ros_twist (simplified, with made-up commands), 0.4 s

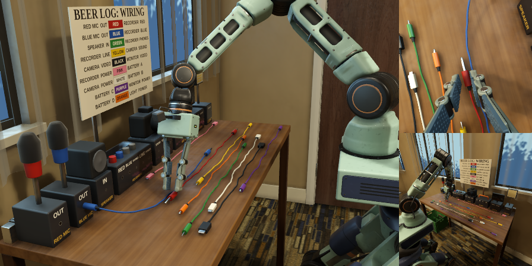R 504 213 43, 0 36 -93, 100 -1 -1, 21. Base. Camera 87 1077 480, 35 -89 -30, -93 -35 -3

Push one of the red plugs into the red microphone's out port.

twist: {linear: {x: 0.001, y: 0.002, z: -0.029}, angular: {x: 0.01, y: 0.00, z: 0.01}}
gripper: {position: 0.021}
cmd_vel: {linear: {x: 0.000, y: 0.000}, angular: {z: 0.000}}
